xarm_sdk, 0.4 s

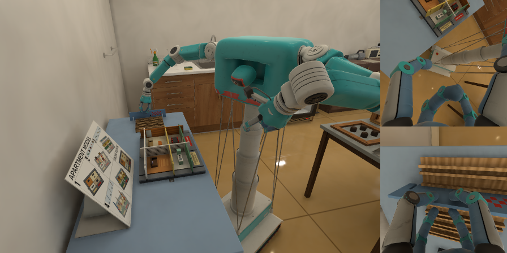R 288 -744 74, 22 -13 -97, -26 95 -19, 28, tips 0 -21 123, 21 0 123, 0 21 123, -21 0 123. L 462 302 396, -22 -61 -76, -25 -72 65, 72, tips 0 102 102, 33 0 123, 0 17 79, -33 0 123. Base. Camera 966 589 681, -57 -68 -46, -76 66 -2
right.set_servo_cartesian([287.6, -743.5, 73.8, -169.1, 10.3, -162.5])
right.set_gripper_position(190)
right.move_thumb(0.0, -20.9, 122.8)
right.move_index(20.9, 0.0, 123.1)
right.move_middle(0.0, 20.7, 122.8)
right.move_ring(-21.4, 0.0, 123.0)
left.set_servo_cartesian([462.1, 301.9, 395.6, 139.5, 0.6, -19.5])
left.set_gripper_position(484)
left.move_thumb(0.0, 102.4, 102.0)
left.move_index(33.4, 0.0, 123.0)
left.move_middle(0.0, 17.3, 79.2)
left.move_ring(-33.2, 0.0, 123.3)
base.move(0.0, 0.0, 0.0)

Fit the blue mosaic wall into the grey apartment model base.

right.set_servo_cartesian([287.0, -744.0, 67.3, -169.0, 10.2, -162.5])
right.set_gripper_position(192)
right.move_thumb(0.0, -21.1, 122.5)
right.move_index(21.0, 0.0, 123.0)
right.move_middle(0.0, 21.6, 122.8)
right.move_ring(-21.4, 0.0, 122.9)
left.set_servo_cartesian([462.1, 302.0, 395.6, 139.5, 0.7, -19.5])
left.set_gripper_position(483)
left.move_thumb(0.0, 102.3, 102.1)
left.move_index(33.3, 0.0, 123.0)
left.move_middle(0.0, 17.1, 79.3)
left.move_ring(-33.3, 0.0, 123.4)
